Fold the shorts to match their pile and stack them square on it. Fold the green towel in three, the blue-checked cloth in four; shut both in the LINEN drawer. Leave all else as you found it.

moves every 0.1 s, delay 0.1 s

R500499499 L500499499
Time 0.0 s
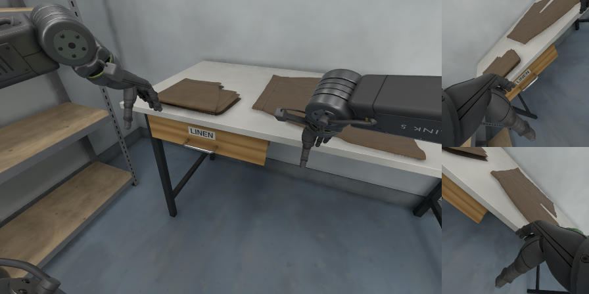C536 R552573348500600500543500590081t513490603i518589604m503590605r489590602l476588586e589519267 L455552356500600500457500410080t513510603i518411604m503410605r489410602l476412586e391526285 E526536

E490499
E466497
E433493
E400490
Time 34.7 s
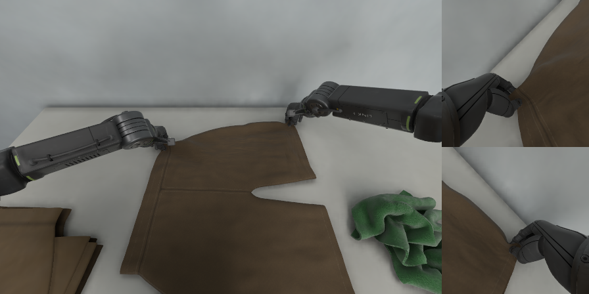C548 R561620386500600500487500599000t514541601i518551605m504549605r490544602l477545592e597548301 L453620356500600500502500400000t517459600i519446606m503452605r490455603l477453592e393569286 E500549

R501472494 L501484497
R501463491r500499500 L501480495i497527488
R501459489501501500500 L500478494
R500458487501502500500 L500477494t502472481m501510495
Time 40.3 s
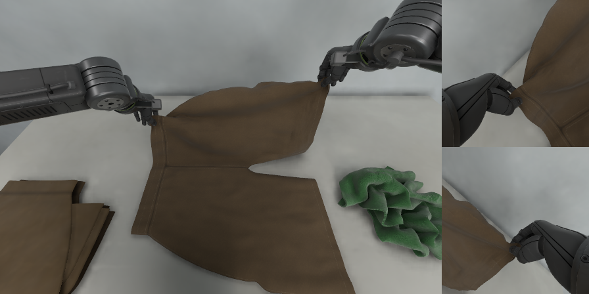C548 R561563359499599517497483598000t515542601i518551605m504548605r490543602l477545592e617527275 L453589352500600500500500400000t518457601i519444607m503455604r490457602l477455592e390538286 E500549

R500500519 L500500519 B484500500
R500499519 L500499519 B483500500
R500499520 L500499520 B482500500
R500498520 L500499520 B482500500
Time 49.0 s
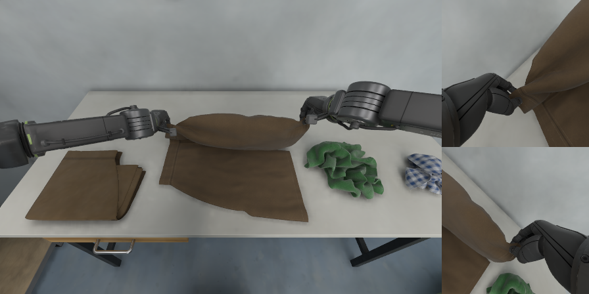C548 R560595357499598518492482598000t515542601i518551605m504548605r490543602l477545592e617539278 L452618373500597524500524403000t518457600i519444607m503455604r490457602l477455592e398557293 E500549

R499525462 L499514477505500500500
R499528464500498500500 L499515478506500500500
R499529466 L500516479506500500500
R499531468499498500500 L500517481506501500500e496514492
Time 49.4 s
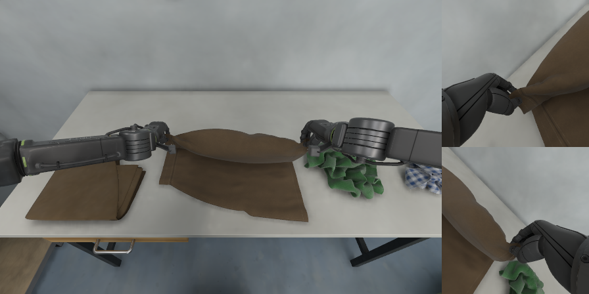C548 R559604345498598518490482598000t515542601i518551605m504548605r490543602l477545592e622545271 L452623366500595530500530405000t518456600i519444607m503455604r490457602l477456592e394561289 E500549

R500533470 L499519482506501500500e496513492
R500536472 L499520483505500499500e498512494
R500535475500499500500e503519492 L499520484504500499500e499514494
R499528481e502522492 L500515488
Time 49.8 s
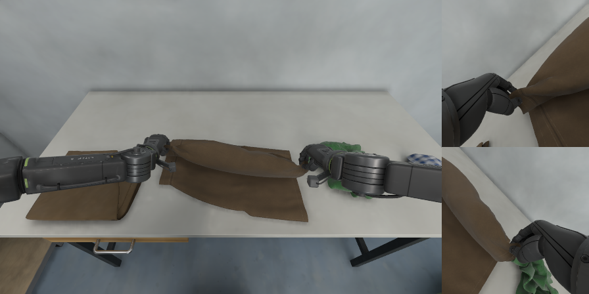C548 R560616335498598517488482598000t515542601i518551605m504548605r490543602l477545592e624550267 L452630360500593537499537407000t518456600i519444607m503455604r490457602l477456591e392566286 E500549

R500519488e502523491 L500510492
R498513493500499501500e501525490 L500507495
R496511495e500533487 L500506497
R499510494e499539480 L499505497
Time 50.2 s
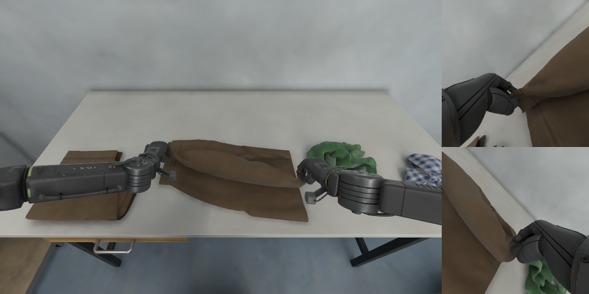C548 R559624331497598517487482598000t515542601i518551605m504548605r490543602l477545592e625558264 L452634358501593538499538407000t518456600i519444607m503455604r490457602l477456591e392570285 E500549

R499511494500499500500e497545476 L499506496
R502512493500500500500e493551470 L499506496
R505510494500501499500e492544472 L500505496
Re495527480
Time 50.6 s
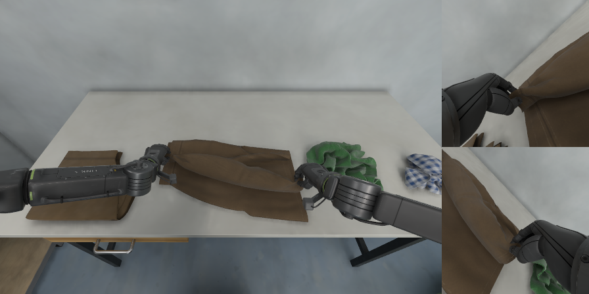C548 R558628329497599517486483598000t515542601i518551605m504548605r490543602l477545592e624573257 L452636357501593538499538407000t518456600i519444607m503455604r490457602l477456591e392571284 E500549

R504502498
R501500499501501500500
hold
hold
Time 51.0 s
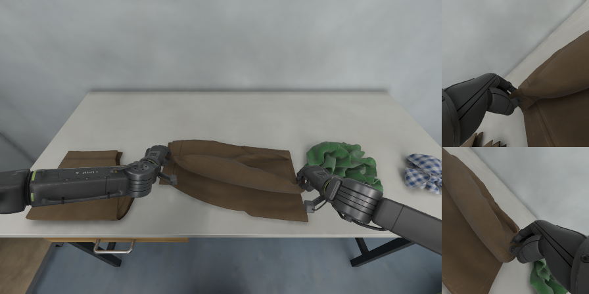C548 R560629328498598517487483598000t515542601i518551605m504548605r490543602l477545592e623579251 L452637357501593538499538407000t518456600i519444607m503455604r490457602l477456591e393571284 E500549

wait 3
R499500499
R496503496501498500500e493520488 L500501497501500500500
R498507491501497500500e486537472 L500502495502500500500
R501513485502495500500e480547455 L500505492503500500500
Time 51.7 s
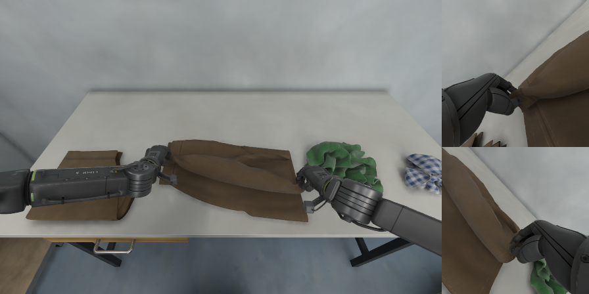C548 R559629328498598518487482598000t515542601i518551605m504548605r490543602l477545592e623581251 L452637357501593538499538407000t518456600i519444607m503455604r490457602l477456591e392571284 E500549

R504518481502494500500e477542450 L500506490504500500500
R504522480502494500500e478532454 L500508490505500500500
R503523482502494500500e482522462 L500509490505500500500
R502523486502495500500e486515473 L499509492505500500500
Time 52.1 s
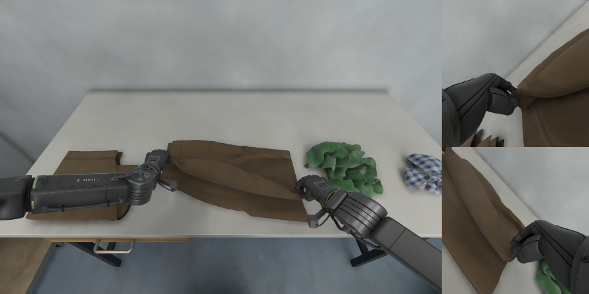C548 R559634324496598519481481596000t515542601i518551605m504548605r490543602l477545592e616595235 L452638355500591541499541409000t518456600i519444607m503455604r490457602l477456591e392574283 E500549

R501520490501496500500e489511481 L500508493
R500516493e492507488 L500506495503500500500
R500512494500498500500e495504493 L500505496
R500507496
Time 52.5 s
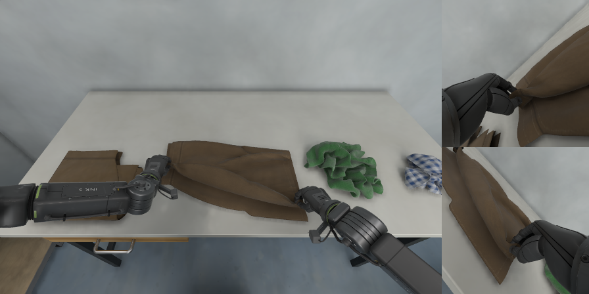C548 R560642319494598520475479595000t515542601i518551606m504547605r490543602l477545592e612599227 L452642352500589546499546411000t518456600i519444607m503455604r490457602l477456591e392576282 E500549

R500503498
hold
hold
hold
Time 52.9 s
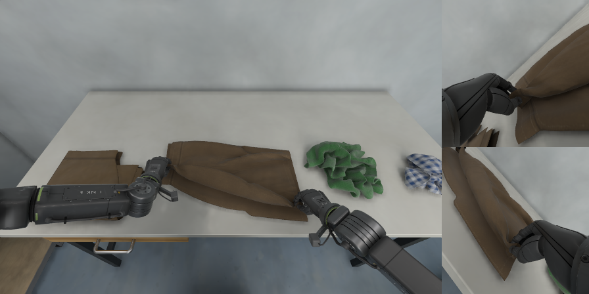C548 R560644319494598520474479594000t515542601i518551606m504547605r490543602l477545592e611600226 L452643352500588547499547412000t518456600i519444607m503455604r490457602l477456591e393577282 E500549

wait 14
Rt503524485i498479491m500491496r500501500l500501500 Lt500479486i497527489m501507497r500499500l500499500
Rt500507496i499488496m499497498r500504500l500504500 Lt497495497i498517494m500502499r500496500l500496500
Rt497490502i498497499m499502500r500506500l500506500 Lt495511503i498508498m500497501r500493500l499494500
Rt496487503i497498499m499504501r500506500 Lt494515504i498507498m500495501l499494500
Rt497486504m500505502l500503500 Lt493515504i499507498l500496500
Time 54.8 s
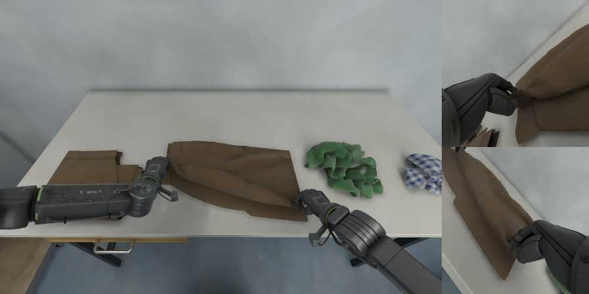C548 R560644319494598520474479594000t515540601i519551606m503546604r490547602l477548592e611600226 L452643352500588547499547412000t518459601i519445607m503455604r490454602l477453591e393577282 E500549

Rt498489502i499500500m500505501r500503500l500503500 Lt495511502m500495501r500498500l501497500
Rt500495501i500503501r500503500l500503500 Lt497509501i499499500r500497500l501496500
Rl500503500 Lt500502500i500497500
Rt501501500i500502500 Lt501498500
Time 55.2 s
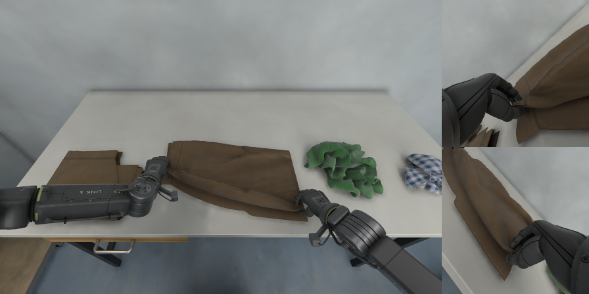C548 R560644319494598520474479594013t512526605i517550605m503552605r490551602l477553592e611600226 L452643352500588547499547412014t511476605i518451605m504448606r490449602l477447591e393577282 E500549

Rt501500500i500501500m500501500r500501500 Lt502497499i500498500r500498500
Rt500498500i500503500m500503500r500503500l500503500 Lt501500499i500497500m500498499r500497500l500498500
Rm500502500 Lm500498500
L500498499m500498500l500498500
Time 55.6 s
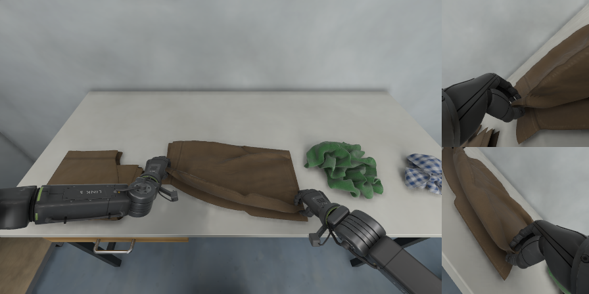C548 R560644319494598520474479594015t513526605i518553606m503553605r490554602l477555592e611600226 L452643352500588547499547412015t512475604i518447605m503447605r490446602l477445591e393577282 E500549

Lt500502500i500498500m500497500r500498500l500498500
R500499498t500497500i500503500m500503500r500503500l500503500 Lt501503500i500497500m500497500r500497500l500497500
Rt500499500i500501500m500501500r500500499l500501500 L499499498t501502500
R500499497t500495500i500505500m500505500r500504500l500504500 L499499496t500504500i500496500m500496500r500496500l500496500
